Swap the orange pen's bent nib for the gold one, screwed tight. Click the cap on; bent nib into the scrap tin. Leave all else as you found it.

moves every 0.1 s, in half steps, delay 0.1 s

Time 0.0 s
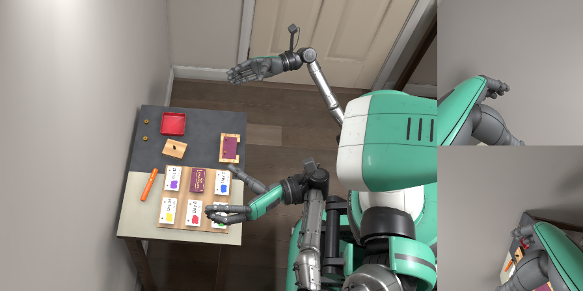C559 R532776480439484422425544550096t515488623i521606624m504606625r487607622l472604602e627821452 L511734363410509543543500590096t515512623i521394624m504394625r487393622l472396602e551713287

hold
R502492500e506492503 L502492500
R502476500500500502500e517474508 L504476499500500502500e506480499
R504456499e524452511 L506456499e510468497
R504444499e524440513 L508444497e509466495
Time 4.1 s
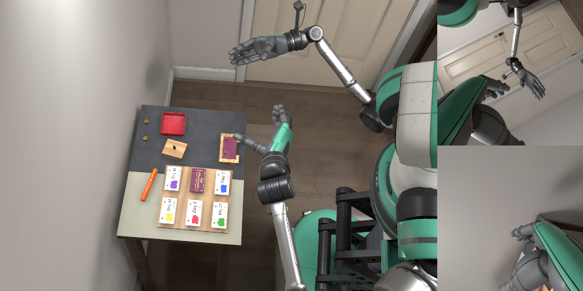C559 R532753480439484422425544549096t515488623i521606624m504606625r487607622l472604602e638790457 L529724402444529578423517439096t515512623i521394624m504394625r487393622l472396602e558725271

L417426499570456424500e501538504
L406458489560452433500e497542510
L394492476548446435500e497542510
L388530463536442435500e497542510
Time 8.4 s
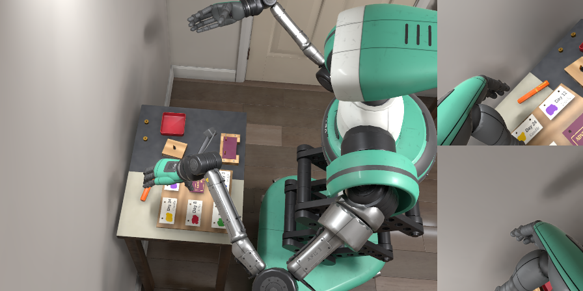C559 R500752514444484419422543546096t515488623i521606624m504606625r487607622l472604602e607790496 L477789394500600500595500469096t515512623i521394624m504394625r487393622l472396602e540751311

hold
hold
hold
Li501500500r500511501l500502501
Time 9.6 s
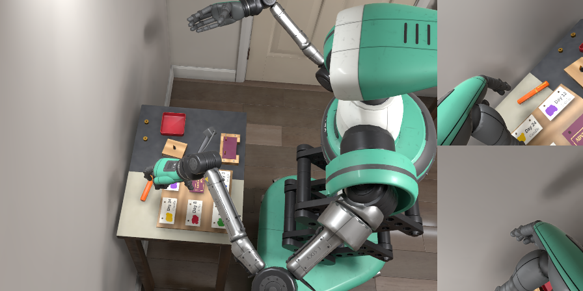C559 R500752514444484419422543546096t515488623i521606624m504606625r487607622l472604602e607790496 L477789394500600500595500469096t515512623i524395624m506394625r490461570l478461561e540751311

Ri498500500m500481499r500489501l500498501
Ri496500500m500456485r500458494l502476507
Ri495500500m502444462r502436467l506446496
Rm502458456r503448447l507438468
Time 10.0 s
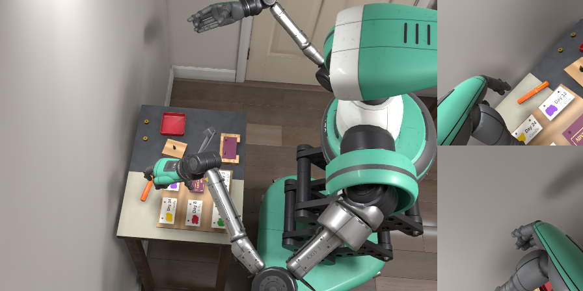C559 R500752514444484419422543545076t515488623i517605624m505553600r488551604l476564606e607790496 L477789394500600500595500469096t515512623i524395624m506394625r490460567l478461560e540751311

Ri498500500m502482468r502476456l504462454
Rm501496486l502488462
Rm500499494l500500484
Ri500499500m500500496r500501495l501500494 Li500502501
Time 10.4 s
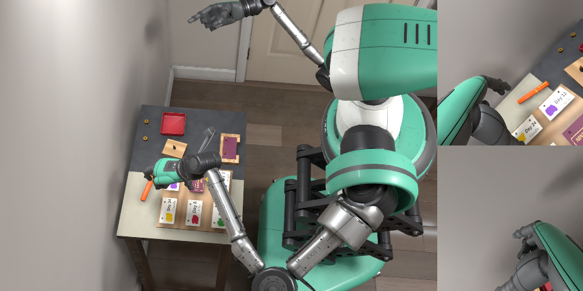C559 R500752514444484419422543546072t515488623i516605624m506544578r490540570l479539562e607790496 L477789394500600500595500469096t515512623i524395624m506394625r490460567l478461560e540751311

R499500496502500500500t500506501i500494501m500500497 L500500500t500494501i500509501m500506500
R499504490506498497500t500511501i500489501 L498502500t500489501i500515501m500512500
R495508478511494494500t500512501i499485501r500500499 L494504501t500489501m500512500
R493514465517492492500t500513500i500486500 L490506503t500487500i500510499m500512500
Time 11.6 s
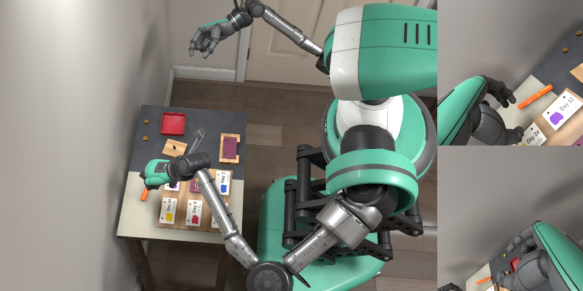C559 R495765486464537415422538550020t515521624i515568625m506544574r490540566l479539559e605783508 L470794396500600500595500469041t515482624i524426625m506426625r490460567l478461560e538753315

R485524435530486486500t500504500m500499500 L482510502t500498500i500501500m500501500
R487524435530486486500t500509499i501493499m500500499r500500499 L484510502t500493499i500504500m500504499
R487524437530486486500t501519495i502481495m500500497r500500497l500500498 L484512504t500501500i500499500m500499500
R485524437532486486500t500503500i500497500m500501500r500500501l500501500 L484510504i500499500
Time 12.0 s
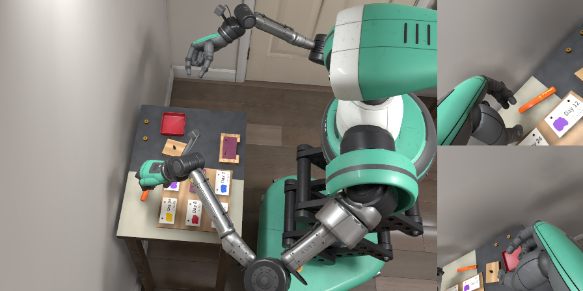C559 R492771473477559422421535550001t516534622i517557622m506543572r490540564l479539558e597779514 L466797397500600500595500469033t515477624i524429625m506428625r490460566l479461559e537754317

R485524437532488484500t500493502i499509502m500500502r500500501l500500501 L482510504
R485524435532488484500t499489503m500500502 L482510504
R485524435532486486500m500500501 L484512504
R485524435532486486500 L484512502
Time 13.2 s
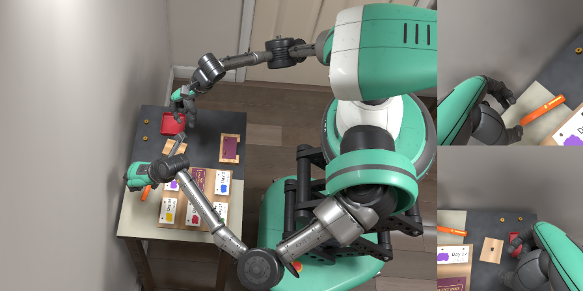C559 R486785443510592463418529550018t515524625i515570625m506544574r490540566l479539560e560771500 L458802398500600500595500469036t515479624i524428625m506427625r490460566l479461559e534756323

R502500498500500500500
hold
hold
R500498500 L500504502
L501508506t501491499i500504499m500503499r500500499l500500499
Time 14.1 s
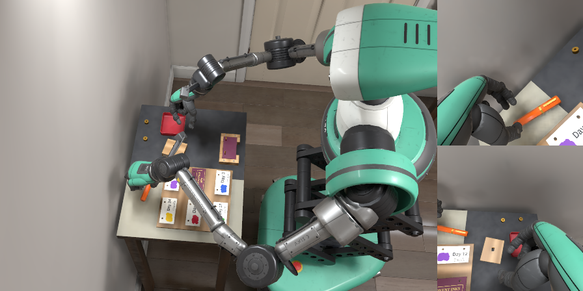C559 R486785442510592463418529550018t515524625i515570625m506544574r490540566l479539560e559771500 L458808402500600500595500469024t516471623i523432625m506431624r490460565l478461559e534759327

L503530520t501492498i500504499m500504499r500500498l501500499e496506517
L502520512t499510503i501496501m500496502r500500502l500500502
L501510508t499508502l500500501
Li500496501
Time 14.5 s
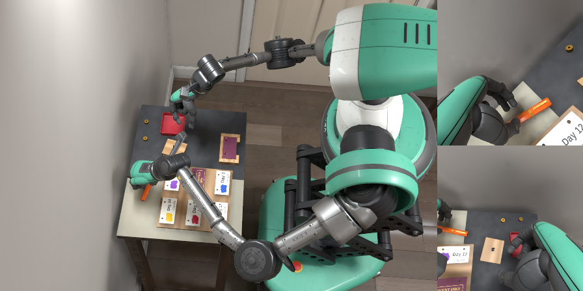C559 R486785442510592463418529550018t515524625i515570625m506544574r490540566l479539560e559771500 L458813405501600500595500470026t515472624i524432625m506431625r490459566l479461559e533760329

hold
hold
L500500500
L500504500
L500512500
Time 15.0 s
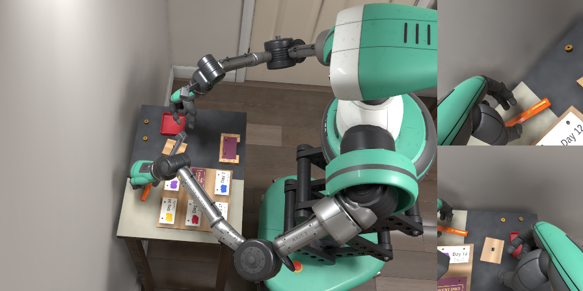C559 R486785442510592463418529550018t515524625i515570625m506544574r490540566l479539560e559771500 L458813405500600500595500470031t515476624i524430625m506430625r490459566l479461560e533760330

L502518500
L502522500
L500518500
L498512500
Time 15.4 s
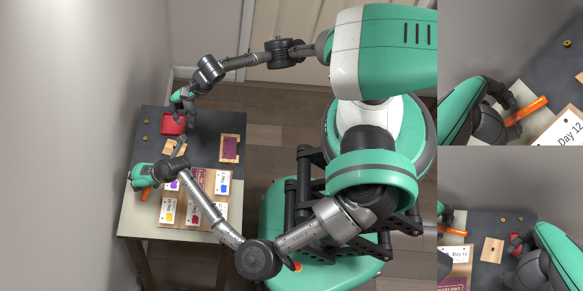C559 R486785442510592463418529550018t515524625i515570625m506544574r490540566l479539560e559771500 L459817405501600500595499470031t515476624i524430625m506430625r490459566l479461560e534761330

hold
hold
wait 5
L502500500
L502504500
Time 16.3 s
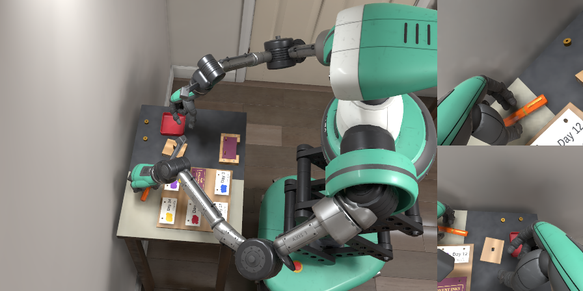C559 R486785442510592463418529550018t515524625i515570625m506544574r490540566l479539560e559771500 L458818405500600500595500470031t515476624i524430625m506430625r490459566l479461560e534762330

L500506500
L500508500
L500508500
L500508500
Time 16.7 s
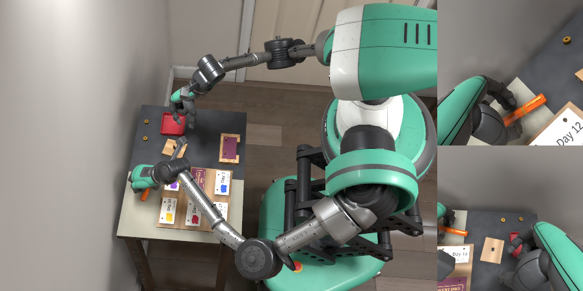C559 R486785442510592463418529550018t515524625i515570625m506544574r490540566l479539560e559771500 L458820405500600500595500470031t515476624i524430625m506430625r490459566l479461560e534762331

L500508500
L502508500
L500500500
hold
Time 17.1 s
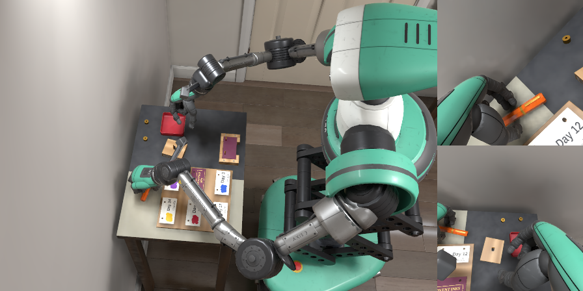C559 R486785442510592463418529550018t515524625i515570625m506544574r490540566l479539560e559771500 L458820405500600500595500470031t514476624i524430625m506430625r490459566l479461560e534762331

L500500500
hold
Lt501500500
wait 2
L502498500
hold
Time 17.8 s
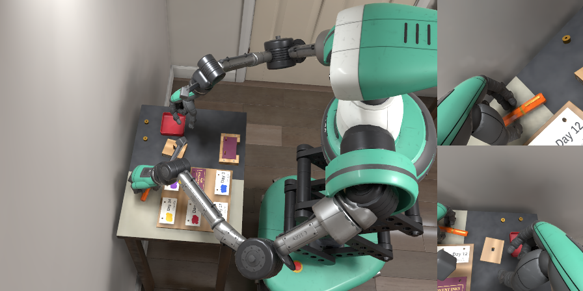C559 R486785442510592463418529550018t515524625i515570625m506544574r490540566l479539560e559771500 L458820405500600500595500470031t515476624i524430625m506430625r490459566l479461560e534762331

hold
Lm500501500
L500500500500500502500t500495500i500505500m500505500
L498500498
Li500505500m500505500
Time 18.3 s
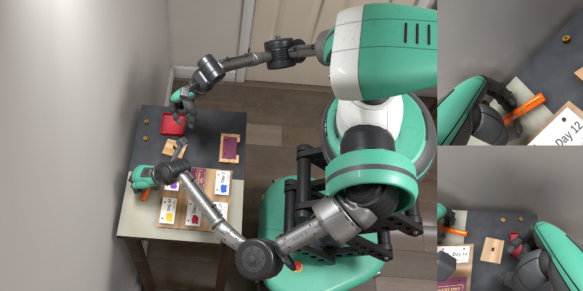C559 R486785442510592463418529550018t515524625i515570625m506544574r490540566l479539560e559771500 L458820405500600500595500470025t515473624i524434625m506434625r490459566l479461560e535763331

L498502498t500496500i500505500m500505500
Lt499496500i500505500m500505500
Li500505500m500505500
Lt500495500i500505500m500505500
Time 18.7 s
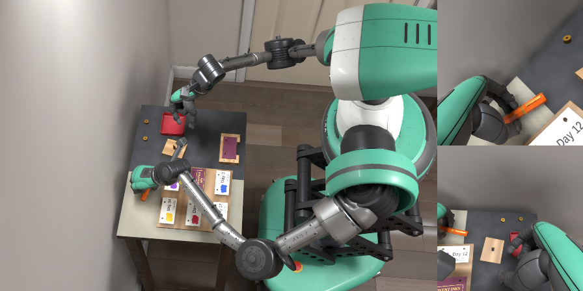C559 R486785442510592463418529550018t515524625i515570625m506544574r490540566l479539560e559771500 L458820405500600500595500470016t515470625i524439626m506440626r490459566l479461560e535763331

Lt500494500i500505500m500505500
L500502498t500499500i500506500m500506500
Lt500493498i499503499m500502499r500500499
Lt501486496i499505498m500504497r500500497l500500498
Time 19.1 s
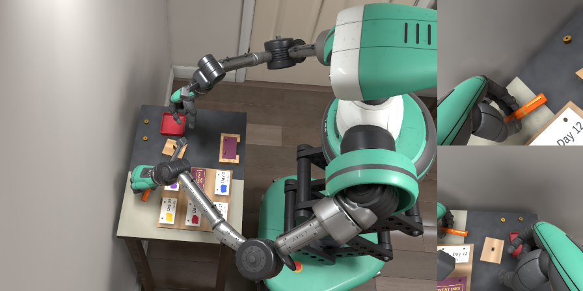C559 R486785442510592463418529550018t515524625i515570625m506544574r490540566l479539560e559771500 L458820405500600500595500470013t515471625i524443626m506443626r490459566l479461560e535762331

Lt501480494i498506497m500506496
Lr500500497l501500497
L500502500t501481494i498509497m499509496r500500497
Li499509497r500500497l501499497
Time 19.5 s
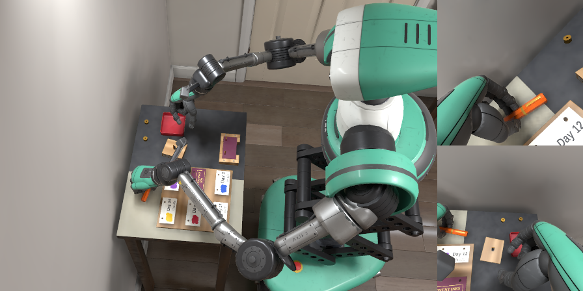C559 R486785442510592463418529550018t515524625i515570625m506544574r490540566l479539560e559771500 L458820405500600500595500470011t515468625i523442626m506443625r490459562l479461556e535763331

Lr500500497
Ll501501498
Lt501486496
hold
hold
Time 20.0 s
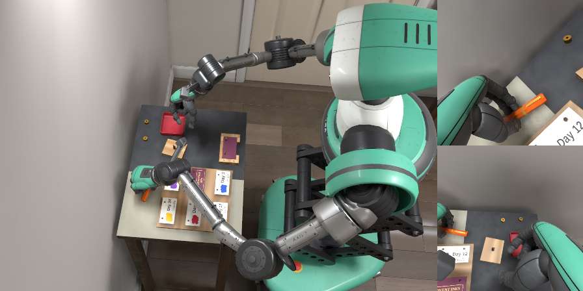C559 R486785442510592463418529550018t515524625i515570625m506544574r490540566l479539560e559771500 L458820405500600500595500470011t515469625i524443626m506443625r490460560l480461554e535763331

hold
Lm500508497
hold
hold
hold
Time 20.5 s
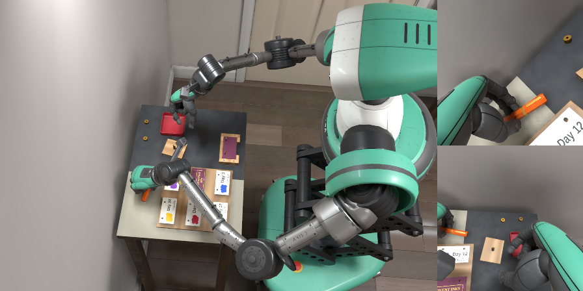C559 R486785442510592463418529550018t515524625i515570625m506544574r490540566l479539560e559771500 L458820405500600500595500470011t515469625i524443626m507443626r490460560l480461554e535763331

hold
L500494500
L500484500
L500466500
L504454501500500502500
L512450502505500505500
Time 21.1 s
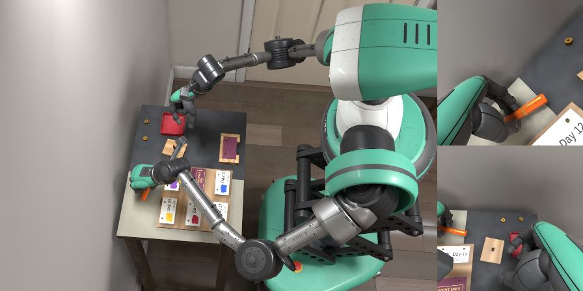C559 R486785442510592463418529550018t515524625i515570625m506544574r490540566l479539560e559771500 L458816405500600500595501470011t515469625i524443626m507443626r490460560l480461554e534761330

L523454505511502509500
L538464509518504514500
R499500496 L550472511523506519500
R500500482 L556476513525508523500
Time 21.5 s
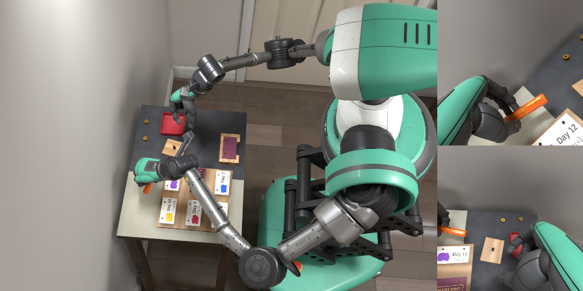C559 R486785442510592463418529550018t515524625i515570625m506544574r490540566l479539560e559771499 L465806407489599512594514469011t515469625i524443626m507443626r490460560l480461554e539762321

R497500466 L558476514528508525500
R495502448 L558478514529508522500e550514455
R493504436 L556478515527508523500e549514461
R496510442 L548482514523506519500e545514472
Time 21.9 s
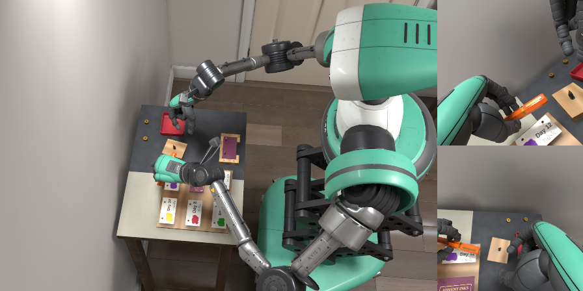C559 R485786434510592463418529549018t515524625i515570625m506544574r490540566l479539560e555771493 L474801410475592529589534469011t515469625i524443626m507443626r490460560l480461554e550765312

R499518460 L538486511518504514500
R503524475 L521490507511504509500
R504528485 L510498503505502505500
R503522492 L502500500502500502500
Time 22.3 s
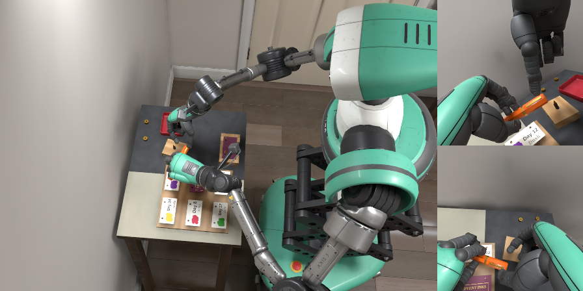C559 R485790426510592463418529550018t515524625i515570625m506544574r490540566l479539560e555773489 L481798412468586540584545470011t515469625i524443626m507443626r490460560l480461554e555767309

R501514496
hold
hold
hold
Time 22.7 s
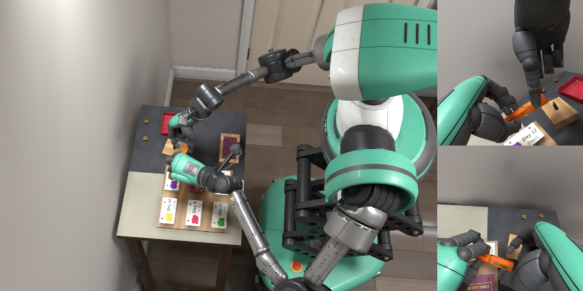C559 R485792425510592463418529550018t515524625i515570625m506544574r490540566l479539560e556773489 L481799412468586540584546471011t515469625i524443626m507443626r490460560l480461554e556767309

R502502498498500502500
R503506495494498503500
R505510493494498503500
R503514494
R501512496
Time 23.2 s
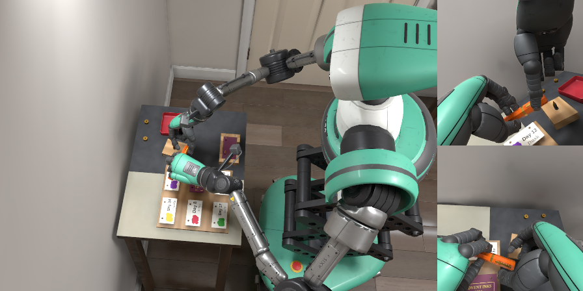C559 R486794424509591460417529548018t515524625i515570625m506544574r490540566l479539560e557775489 L481799412468586540584546471011t515469625i524443626m507443626r490460560l480461554e556767309

R501508496
R502504498
hold
hold
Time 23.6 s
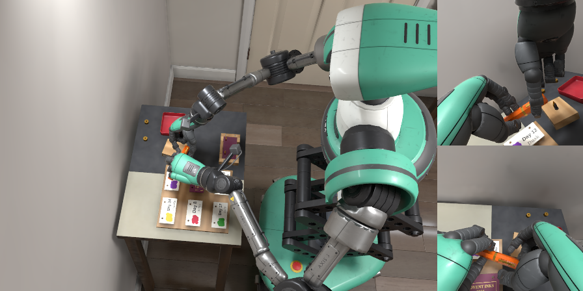C559 R486796424509591460417529548018t515524625i515570625m506544574r490540566l479539560e558775489 L481799412468586540584546471011t515469625i524443626m507443626r490460560l480461554e556767309

hold
Rt500507500i500495500
R500498500502502502500
Ri500495500
R502498500500502500500t500505500i500494500
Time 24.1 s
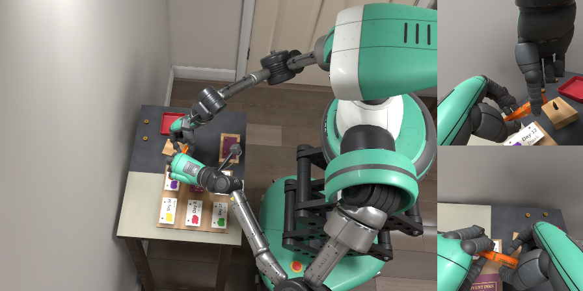C559 R486796424508592461417528549008t515531625i515565626m506544574r490540566l479539560e558775489 L481799412468586540584546471011t515469625i524443626m507443626r490460560l480461554e556767309

R502498500t500505500i500495500
Rt500505500i500494500
Rt500501500
Rt502515494i503484494m500500499r500500499l500500499
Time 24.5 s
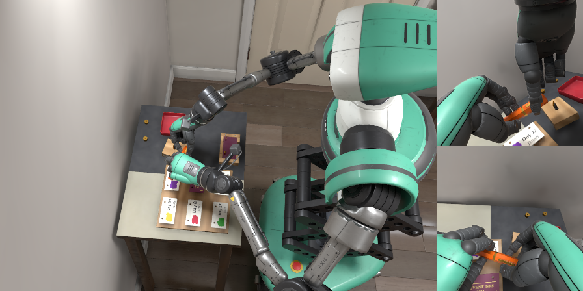C559 R486795424508592461418528550004t515533625i515561626m506544574r490540566l479539560e558775489 L481799412468586540584546471011t515469625i524443626m507443626r490460560l480461554e556767309

Rt504530486i506471485m500500497r500500497l501500497
Rt505540478i508462477
Ri508463478m500500497r500500497l501501497
Rm500500497r500500497l501501497
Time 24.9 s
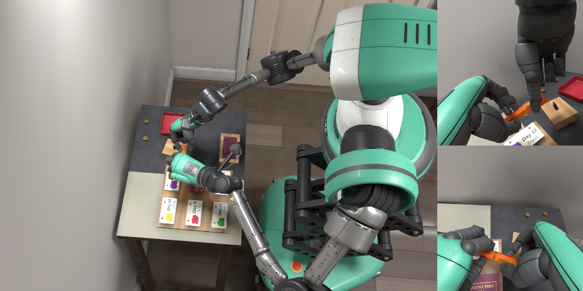C559 R486795424508592461418528550001t515535624i516559625m506544571r490540563l479539556e558775489 L481799412468586540584546471011t515469625i524443626m507443626r490460560l480461554e556767309

Rm500500497
Rm500500497r500500497l500500498
Rm500500497r500500497l500500498 Lt500490498i499504499m500504499r500500506l499499505
Lt502475491i498511496m499511495r500500504l499499504
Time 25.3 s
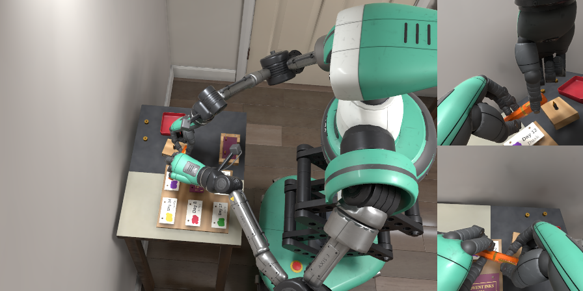C559 R486795424508592461418528550001t515536624i516559625m507544567r490540559l479540553e558775489 L481799412468586540584545471011t515469625i524443626m507443626r491460563l479461556e556767309

Rm500500497r500501498l500501498 Lt504461482i496519492m498518490r499499500l499499501
Lt505457477i495522489m498521487r500500497l501500497
Rm500500497r500501498 Lm497522487r500500497l501499498
Lr500500497l501499498
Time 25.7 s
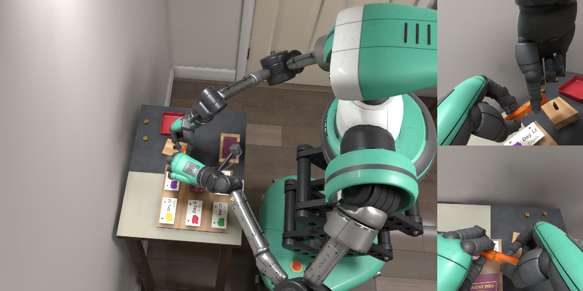C559 R486795424508592461418528550001t515536624i516559625m507544564r490541557l479541552e558775489 L481799412468586540584545471009t515467625i525444626m507443626r490460561l479460555e556767309

Rm500501498r500501499l500501499 Li494521490l500499498
Lr500499497
Ll500500498
Rr499501499 Lt506458478r500499498l502502501
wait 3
